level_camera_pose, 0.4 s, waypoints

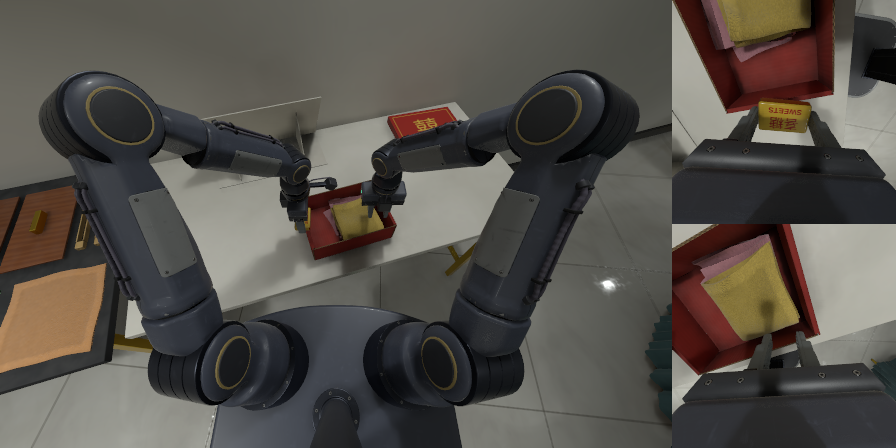R 123 647 411, 0 100 0, 100 0 3, 34. L -98 646 394, 0 100 0, 3 0 -100, 69. Base. Head 0 60. Camera 779, 0 87 50, 100 0 0
R531662353500600500600500503034 L476661349500600500503500400069 B500500500 E500500

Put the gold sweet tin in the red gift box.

L476661349500600501505501400064 B531397599
